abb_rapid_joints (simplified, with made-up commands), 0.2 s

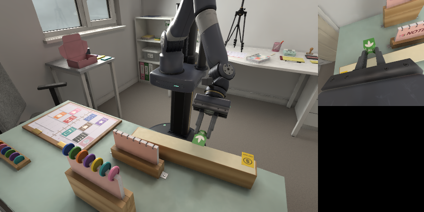R joints -47 51 87 88 -35 123, 561 344 940, 80 1 -60, 3 -100 2, 26. Torso joints 540. Base. Camera 977 420 1293, -74 -41 -53, -48 88 -1
MoveAbsJ [-46.6,51.5,86.8,87.8,-34.9,122.8], v10, fine, tool0;
g_MoveTo 26.0;
Set_torso [540.1];
Set_base [0.0,0.0,0.0];

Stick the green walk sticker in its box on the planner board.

MoveAbsJ [-40.2,49.0,88.5,85.6,-30.8,120.4], v300, fine, tool0;
Set_base [0.0,0.1,0.0];
